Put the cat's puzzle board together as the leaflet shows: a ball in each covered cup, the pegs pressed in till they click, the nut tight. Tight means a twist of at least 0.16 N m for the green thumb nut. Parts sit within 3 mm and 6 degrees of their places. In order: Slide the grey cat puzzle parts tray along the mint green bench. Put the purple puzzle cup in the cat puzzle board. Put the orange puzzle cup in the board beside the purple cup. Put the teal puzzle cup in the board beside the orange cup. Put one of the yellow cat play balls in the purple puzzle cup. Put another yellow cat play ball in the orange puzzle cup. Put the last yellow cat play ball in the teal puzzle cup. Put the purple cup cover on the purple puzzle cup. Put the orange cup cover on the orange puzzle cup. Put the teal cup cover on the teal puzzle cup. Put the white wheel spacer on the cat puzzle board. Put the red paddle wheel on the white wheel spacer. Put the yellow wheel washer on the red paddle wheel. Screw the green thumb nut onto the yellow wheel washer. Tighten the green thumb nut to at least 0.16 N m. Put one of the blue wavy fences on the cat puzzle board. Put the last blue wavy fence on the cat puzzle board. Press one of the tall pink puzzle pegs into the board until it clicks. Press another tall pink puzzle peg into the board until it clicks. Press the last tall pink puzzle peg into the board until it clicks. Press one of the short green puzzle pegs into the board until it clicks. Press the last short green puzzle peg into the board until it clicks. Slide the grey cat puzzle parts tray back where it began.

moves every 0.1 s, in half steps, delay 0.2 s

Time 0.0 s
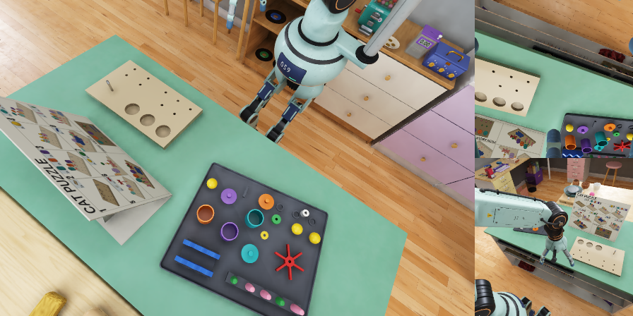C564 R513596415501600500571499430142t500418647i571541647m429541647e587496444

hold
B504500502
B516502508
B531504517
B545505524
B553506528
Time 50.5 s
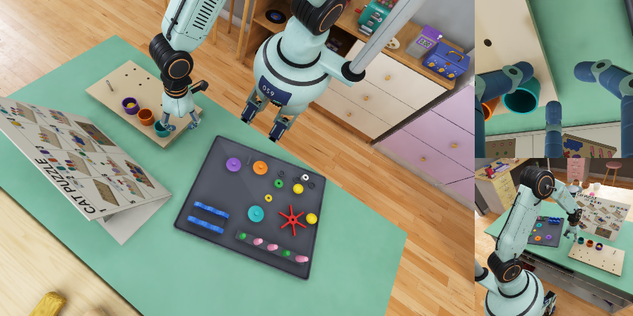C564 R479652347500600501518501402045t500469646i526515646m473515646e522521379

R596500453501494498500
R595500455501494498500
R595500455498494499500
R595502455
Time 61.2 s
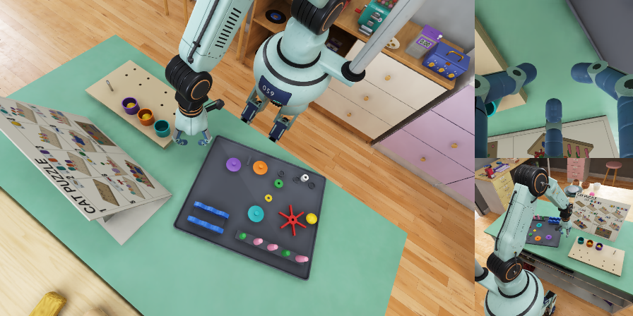C564 R487652335499600501507501400039t500473647i524514646m476514647e529521372

R592500446498524499500
R592500446499524497500
R590500445499524497500
R589500446498524499500
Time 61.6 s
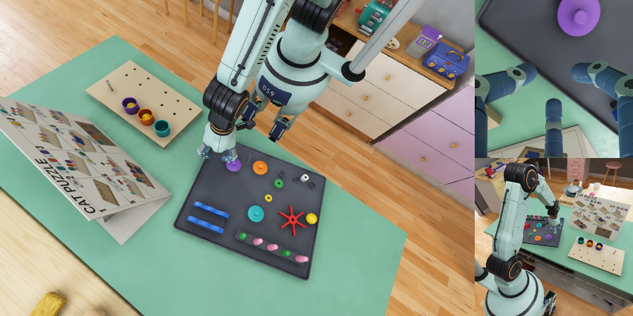C564 R509651322500600501487501401039t500473647i524514646m476514647e538519367

R589500446498524499500
R592502446499524497500
R592502446499522497500
R590502445498522499500
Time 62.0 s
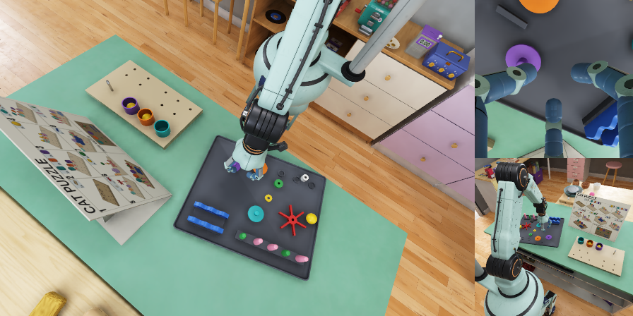C564 R529651310500600501469500405039t500473647i524514646m476514647e547520362

R592504446498520499500
R592504446499520497500
R590504445499520497500
R589506446498518499500
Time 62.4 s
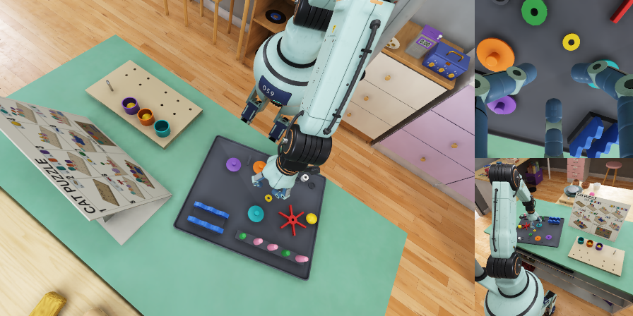C564 R549652299500600501454501411039t500473647i524514646m476514647e556523355

R590508445498516499500
R589510446498514499500
R581512451498512499500
R569514460498510499500
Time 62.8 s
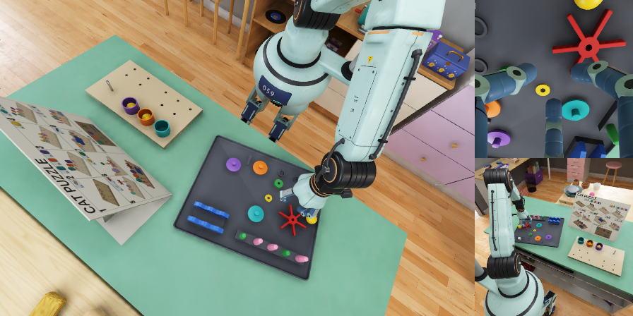C564 R569653287500600500442501419039t500473647i524514646m476514647e566528349

R546518474
R524518484499502497500
R509512494
R503504499500502500500
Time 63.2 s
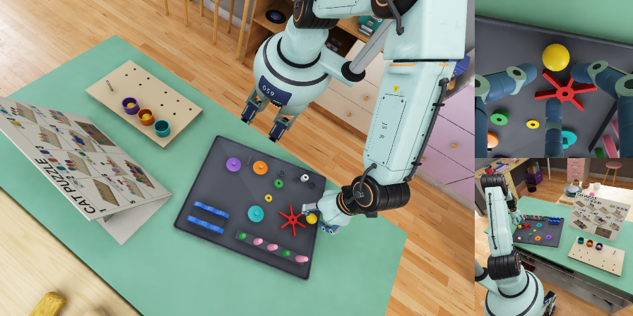C564 R584657278500600500436500423039t500473647i524514646m476514647e574535343

hold
hold
R500518500
R500534500t500501500i499500500m501500500
